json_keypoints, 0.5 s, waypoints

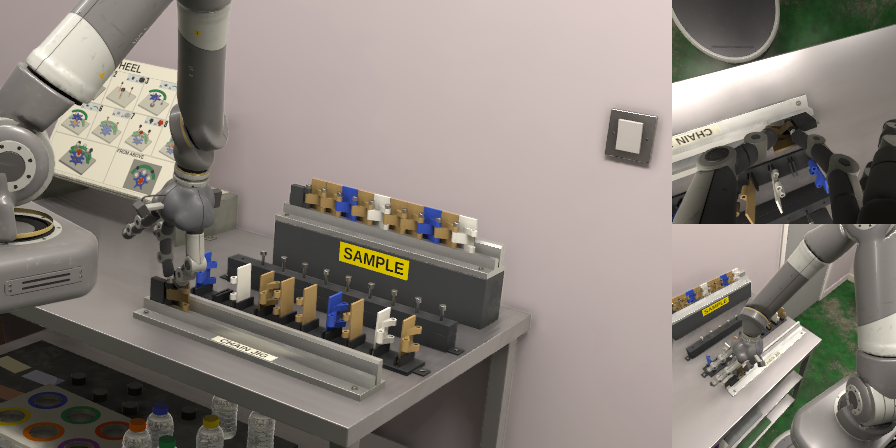R 454 155 105, 2 21 -98, 8 97 22, 19, tips 0 -22 176, 30 124 158, 0 21 181, -30 122 159. Base. Camera -622 -1370 775, 66 69 -29, 74 -67 8
{"arm": {"points": [451.3, 129.7, 222.1, 452.2, 136.2, 100.7, 455.2, 174.6, 109.2], "thumb": [0.0, -21.6, 176.2], "index": [30.3, 124.1, 157.6], "middle": [0.0, 21.2, 181.1], "ring": [-30.3, 122.1, 159.3]}, "base": [0.0, 0.0, 0.000]}

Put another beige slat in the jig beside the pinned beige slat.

{"arm": {"points": [522.4, 108.0, 255.0, 522.3, 111.3, 133.5, 520.3, 149.0, 140.6], "thumb": [0.0, -21.4, 176.2], "index": [30.3, 124.1, 156.6], "middle": [0.0, 19.7, 178.3], "ring": [-30.3, 125.0, 156.5]}}
